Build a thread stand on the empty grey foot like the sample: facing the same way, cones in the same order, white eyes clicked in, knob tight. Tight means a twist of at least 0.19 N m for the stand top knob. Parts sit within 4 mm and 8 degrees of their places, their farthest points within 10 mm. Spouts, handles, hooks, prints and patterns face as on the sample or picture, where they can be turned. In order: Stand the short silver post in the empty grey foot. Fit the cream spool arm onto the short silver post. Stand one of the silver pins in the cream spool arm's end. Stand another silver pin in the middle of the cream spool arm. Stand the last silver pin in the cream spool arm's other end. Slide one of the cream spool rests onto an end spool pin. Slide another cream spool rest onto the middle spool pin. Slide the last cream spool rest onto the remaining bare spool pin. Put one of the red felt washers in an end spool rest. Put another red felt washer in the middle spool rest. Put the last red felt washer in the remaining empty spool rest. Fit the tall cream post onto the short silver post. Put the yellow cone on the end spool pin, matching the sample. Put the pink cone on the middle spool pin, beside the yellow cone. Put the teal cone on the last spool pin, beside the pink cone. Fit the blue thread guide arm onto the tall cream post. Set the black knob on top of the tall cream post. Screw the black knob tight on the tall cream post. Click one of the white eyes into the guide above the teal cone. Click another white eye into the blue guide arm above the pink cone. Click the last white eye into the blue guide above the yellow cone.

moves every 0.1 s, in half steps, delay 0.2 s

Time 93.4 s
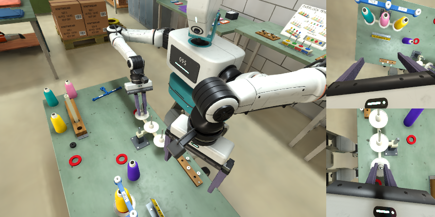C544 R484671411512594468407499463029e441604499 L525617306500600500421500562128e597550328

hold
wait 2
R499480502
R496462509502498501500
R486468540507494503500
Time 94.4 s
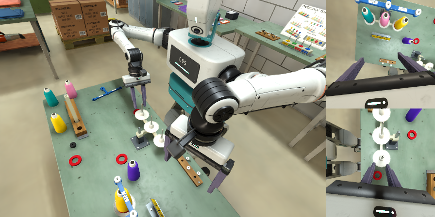C544 R479668424510596475410499457040e444600510 L525617306500600500421500562128e597550328

R486584538511492505500
R493568521509494504500
R497546507
R497522501504500502500
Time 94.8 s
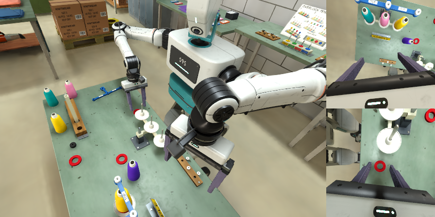C544 R476684433509598484412500452070e445606515 L525617306500600500421500562128e597551328

R500506500502500501500
hold
hold
hold
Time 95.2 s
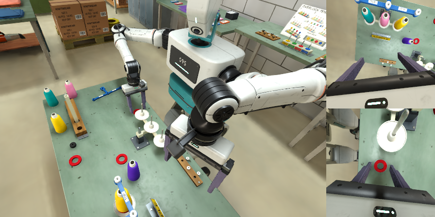C544 R476687434509598485413500451070e445607513 L525617306500600500421500562128e597551328

R500510500
R500522500499500502500
R500526500
R500522500
R500514500
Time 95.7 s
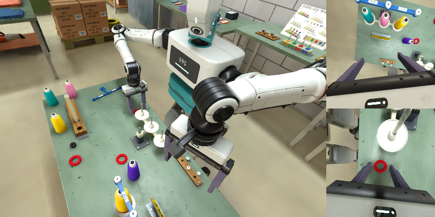C544 R476690433508598485413500451070e445609513 L525617306500600500421500562128e597551328

hold
R500500500
R500498500500500500482
hold
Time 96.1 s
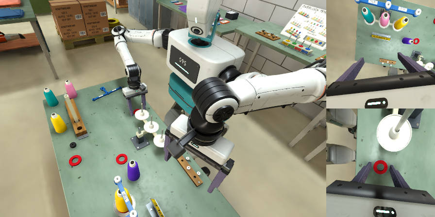C544 R476692433508598485413499451070e445610513 L525617306500600500421500562128e597551328

R500500500
hold
hold
hold
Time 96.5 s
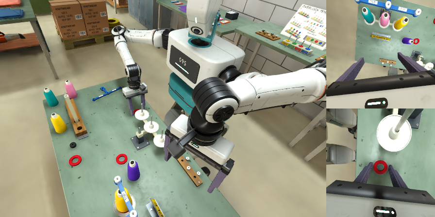C544 R476692433508599485413499451052e445610513 L525617306500600500421500562128e597551328

R500500500500500500497
hold
hold
hold
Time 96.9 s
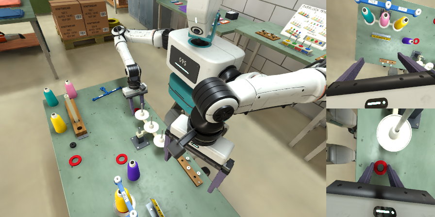C544 R476692433508599485413499451049e445610513 L525617306500600500421500562128e597551328

R500480500
R501454498
R502426496500498500503e497460501
R503408493e496452498
R506400485e494452489 Le500496500
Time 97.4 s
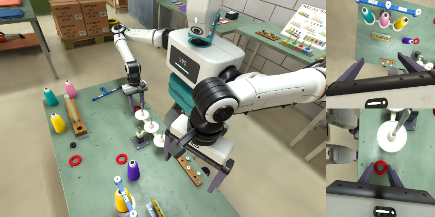C544 R476683433508598484413499451049e445605513 L525617306500600500421500562128e597551328

R513400479500498500500e492450477
R517400470500498500497
R521404459
R528414449500498500500
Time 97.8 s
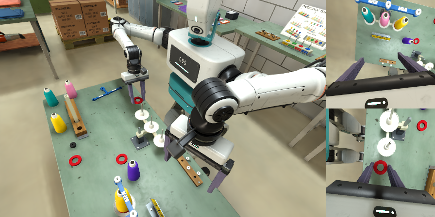C544 R478661429508598484413499450052e443594509 L525617306500600500421500562128e597550328

R533424438
R539438427
R543450418498498499500
R545464413e513464397
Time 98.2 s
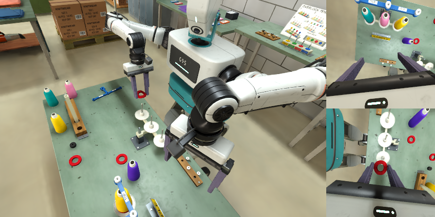C544 R486644415508598484414499449050e442584490 L525617306500600500421500562128e597550328

R549476410e522466396
R549486408497498501500
R548490405
R548498405
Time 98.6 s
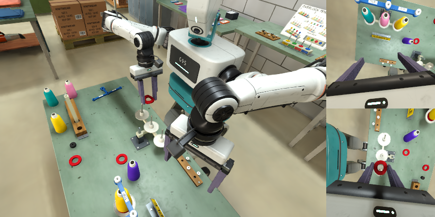C544 R496638396508598484415498448050e447577467 L525617306500600500421500562128e597550328

R549510410
R544532416497498501500
R537552427
R522566453
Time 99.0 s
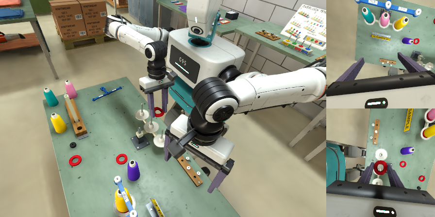C544 R507640377507598484415498447050e456577447 L525617306500600500421500562128e597550328

R508572482
R499572497
R499568502
R500554500
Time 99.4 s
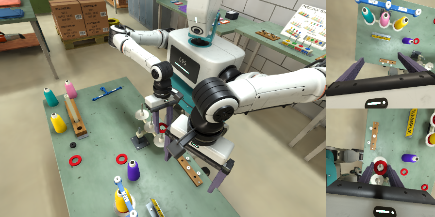C544 R510655370507598484415497447050e459584440 L525617306500600500421500562128e597550328

R500538500
R497522501
hold
R500500500
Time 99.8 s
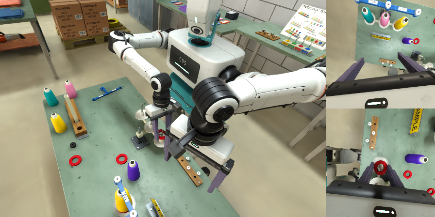C544 R510664370507598483415497447050e458589439 L525617306500600500421500562128e597550328

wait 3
R501504498498500499500
R503508497496500498500
R501512498
R500516500
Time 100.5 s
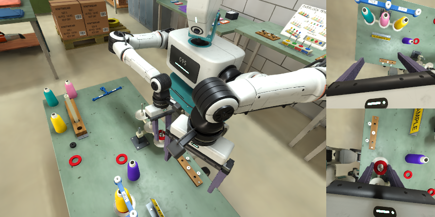C544 R510664370508598482415497447050e457589440 L525617306500600500421500562128e597550328

R500520500
R501522498
R499520497
R500516500500500500519
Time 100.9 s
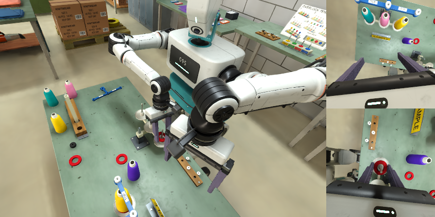C544 R511668370508598481415497447050e457592439 L525617306500600500421500562128e597550328

R500508500
R500502500
hold
hold
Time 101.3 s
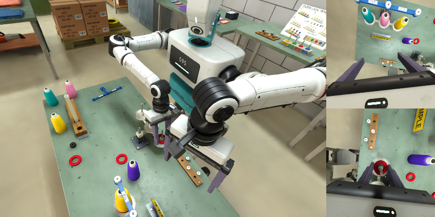C544 R510671370508598481415497447050e457593439 L525617306500600500421500562128e597550328

hold
hold
hold
R500480500
R498456499500502500500e504470502
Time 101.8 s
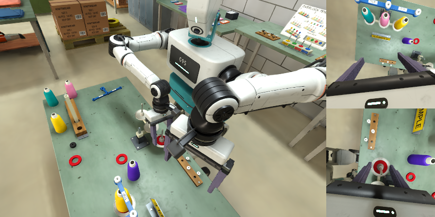C544 R510671370508598481415497447069e457593439 L525617306500600500421500562128e597550328

R494428500502508501500
R484410496503512499500
R467410491503514499500
R446426484503514499500
